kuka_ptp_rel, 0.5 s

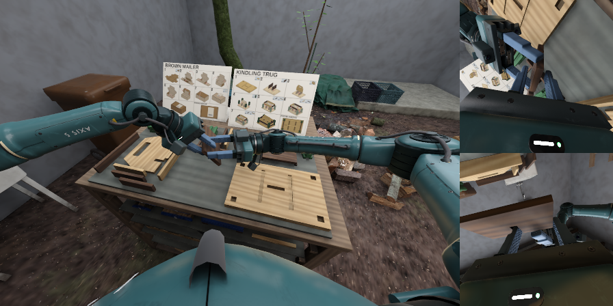R joints 77 40 -99 91 11 39 64, 477 14 179, 0 100 -1, -100 0 2, 63. L joints 86 41 -83 110 -93 57 -106, 476 29 179, 24 -57 -79, -1 81 -59, 34. Torso joints 418. Base. Head -6 43. Camera 112 -8 491, 73 -7 -68, -10 -100 0

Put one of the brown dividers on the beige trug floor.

R: GRIP(53.9)
L: GRIP(0.0)
